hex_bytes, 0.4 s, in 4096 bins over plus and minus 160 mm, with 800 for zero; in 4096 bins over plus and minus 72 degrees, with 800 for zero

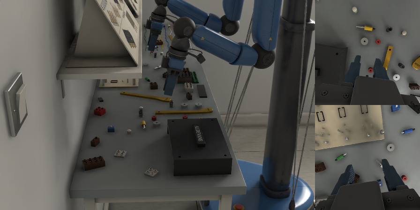R -32 595 1925, -24 97 0, -5 -2 100, 63. L 35 594 1403, -24 97 -7, -5 6 100, 31. Base. Camera 1505, 0 42 91, 100 1 0

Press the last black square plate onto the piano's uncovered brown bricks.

7C57FE8E58008008005337C78108E3800800800AAB800800800
